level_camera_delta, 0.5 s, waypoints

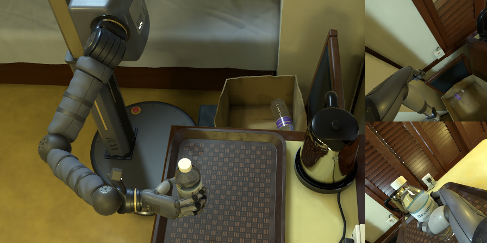R -95 1108 609, 76 20 62, 64 -6 -76, 47, tips 15 16 124, 20 77 125, 4 78 125, -13 79 121, -28 87 110. L 146 993 1185, 0 100 0, -99 0 13, 96, tips 15 12 123, 21 -106 124, 4 -106 125, -13 -107 122, -28 -104 102. Camera 2189, -9 81 59, 99 11 0

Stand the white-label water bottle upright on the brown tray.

R497518494500500502485t503535490i500480495m500488497r500495500l500499500 L500500501500500500500
